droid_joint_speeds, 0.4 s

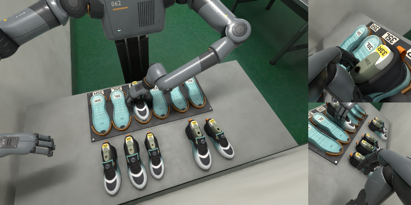R joints 33 79 -32 63 -67 91 82, 513 -464 234, -1 -14 -99, 9 99 -14, 73, tips 17 2 123, 28 91 125, 6 91 125, -17 91 121. L joints 65 45 -92 110 -104 33 164, 318 -63 72, 1 1 -100, 5 100 1, 62, tips 16 -7 124, 27 -85 125, 6 -85 124, -16 -85 121. Torso joints 738. Base. Camera 755 -109 796, -47 15 -87, 29 96 1

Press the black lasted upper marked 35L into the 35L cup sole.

[-0.01, 0.00, 0.00, 0.01, 0.00, 0.00, 0.00, 0.24, 0.000, 0.000, 0.000, 0.000, 0.000, 0.000, 0.000, 0.000, 0.000, 0.000, 0.000, 0.000, 0.08, 0.08, 0.08, 0.13, 0.07, 0.09, 0.04, 0.33, 0.001, -0.003, 0.000, -0.002, 0.003, 0.000, 0.000, 0.002, 0.000, 0.000, 0.000, 0.000, 0.000, 0.000, 0.000, 0.000]
